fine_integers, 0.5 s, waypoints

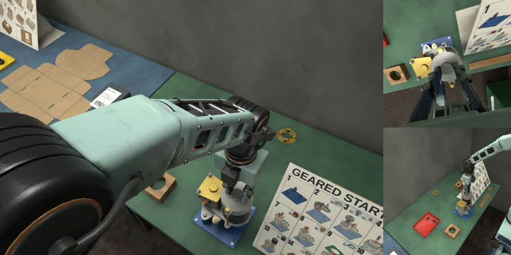R 428 -30 1072, -1 0 -100, 2 -100 0, 31. Base. Camera 163 -159 1719, 45 42 -79, 58 -81 -10
42782,-2958,107185,31389,331,-142,3146,0,0,0

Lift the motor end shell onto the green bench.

42847,-2876,108955,31407,335,-140,2168,-7,10,0
